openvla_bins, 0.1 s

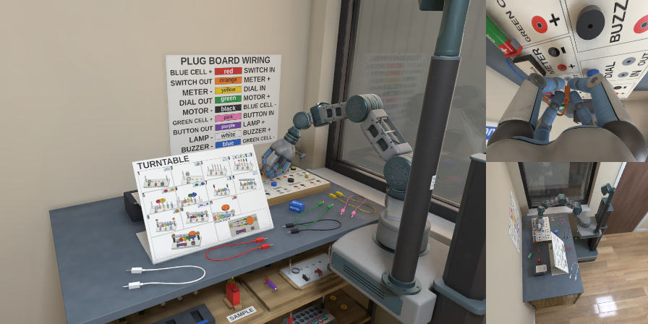R 110 45 1499, -52 82 23, -40 -1 -91, 17, tips 0 -18 157, 17 0 157, 0 18 157, -18 0 157. Base. Camera 610, 2 -94 -33

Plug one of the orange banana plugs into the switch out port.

128 129 128 128 128 128 3 128 128 128 128 128 128 128 128 128 128 128 128 128 128 128
